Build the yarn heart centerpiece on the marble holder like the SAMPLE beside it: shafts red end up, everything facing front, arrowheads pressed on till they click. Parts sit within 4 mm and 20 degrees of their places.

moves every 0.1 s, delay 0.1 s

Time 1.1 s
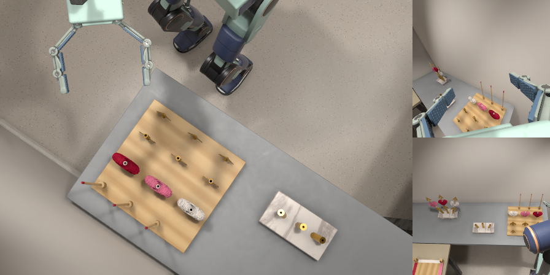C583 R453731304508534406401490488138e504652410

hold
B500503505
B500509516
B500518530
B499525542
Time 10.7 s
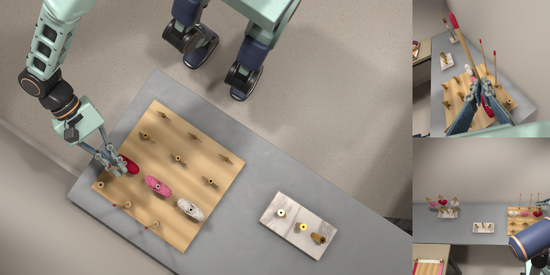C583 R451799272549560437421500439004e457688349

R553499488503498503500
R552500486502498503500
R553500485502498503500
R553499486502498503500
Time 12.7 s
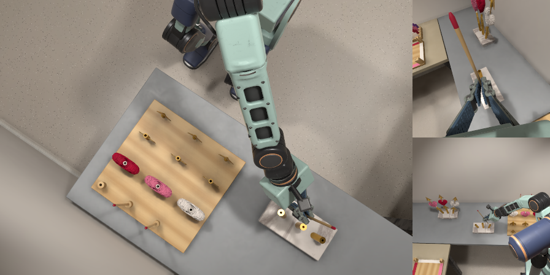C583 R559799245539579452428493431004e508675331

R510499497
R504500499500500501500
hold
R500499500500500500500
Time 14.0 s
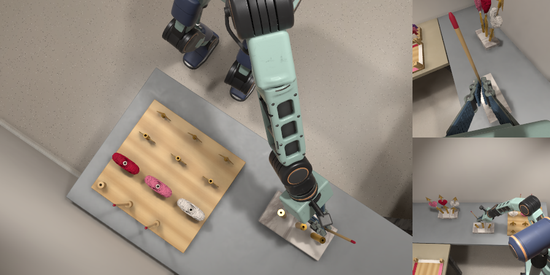C583 R570803237539579453429494430004e520680326

R525513473
R520511478
R514509484
R506507492
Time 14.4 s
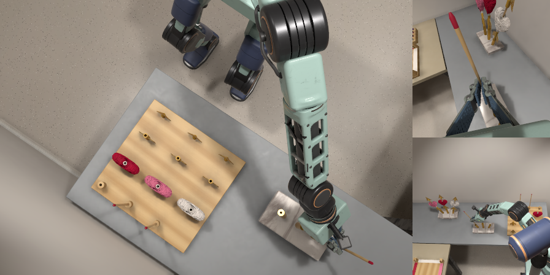C583 R580808226539580454429494430004e534690320

R500506498
R498505500
R498505501
R499505501
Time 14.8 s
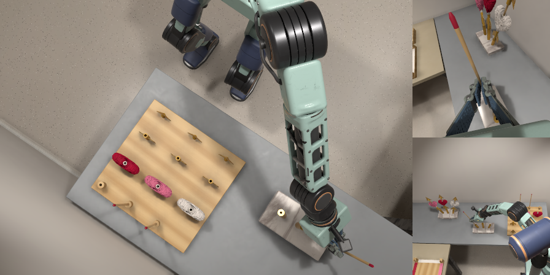C583 R581811225539579453429493430004e534693318

R499505501
R499504500
R499503500
hold
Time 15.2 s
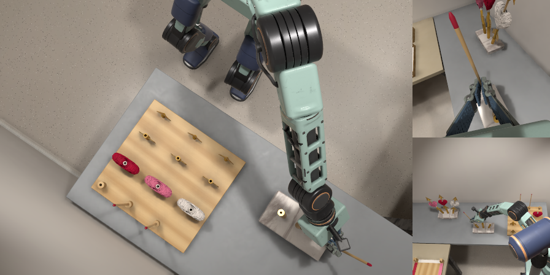C583 R580813225539579453429493430004e532694317

hold
hold
hold
R498509502
R496517503
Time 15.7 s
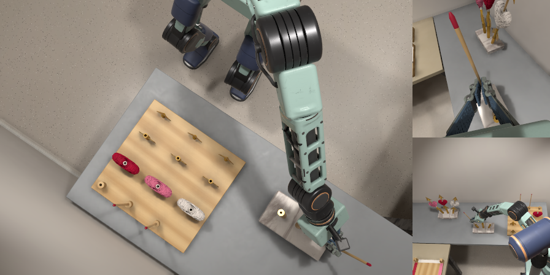C583 R580813225539579453429493430004e532694317

R495520503
R495517503501500499500
R496513503
R498508502
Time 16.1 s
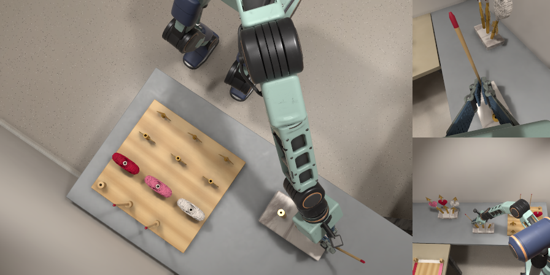C583 R578820227539579453429494430004e525699313

R499504501
hold
hold
R500501501500500500530
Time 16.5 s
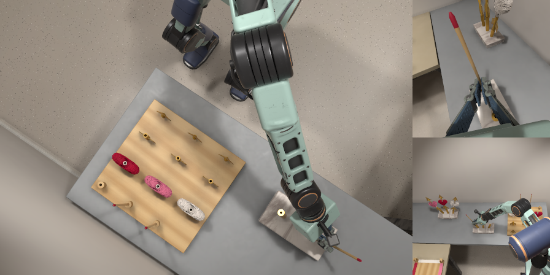C583 R578822227539579453429494430004e523700312

hold
hold
hold
hold
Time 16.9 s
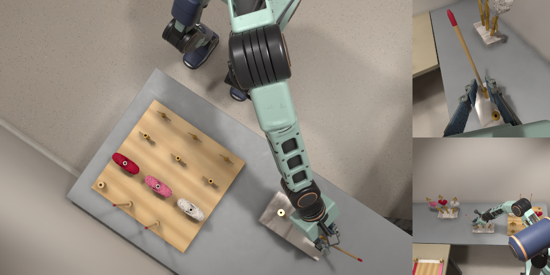C583 R578823227539579454429494430031e522701312

hold
hold
hold
R496493504
R491485510
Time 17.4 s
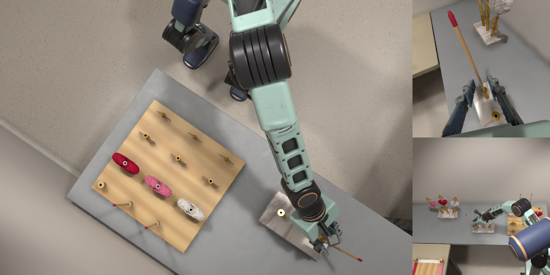C583 R578823228539579454429494430036e522701312

R483477516
R476476521
R470484522500499499500
R467492521499498498500e431502510
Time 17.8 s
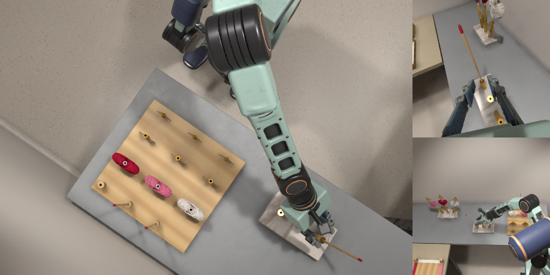C583 R570813235539579453429494430036e512692317

R463497521499498498500
R458500523498498497500
R456501525498497496500
R452502525499497496500
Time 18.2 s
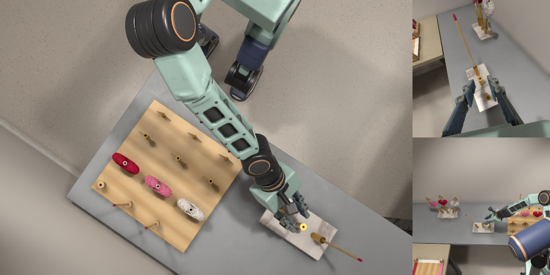C583 R553811244543577452431494428036e482695322

R453503526499497497500
R454503526499498497500
R452503526499498496500
R452503526499497496500
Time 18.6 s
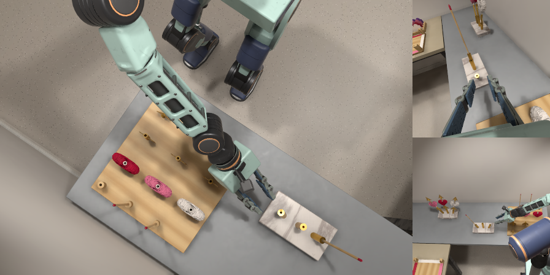C583 R532812255549573452433496426036e459699336

R453503526499497497500
R453502526499497497500
R454502525499498497500
R454502525499498497500
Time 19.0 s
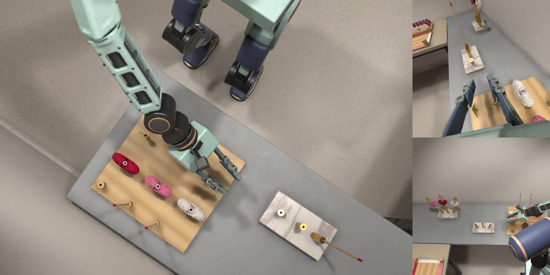C583 R512812266555569452436498423036e448698351

R453502526499497497500
R453502525499497497500
R453503526499498497500
R453503526498498497500e488506524
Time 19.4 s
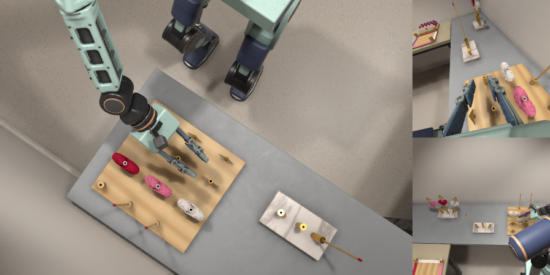C583 R491813277559565453438499421036e443697363

R454504526498497497500e487510521
R455507526499497497500e488512518
R458510526499498497500e489515514
R463512524499498497500e489516512
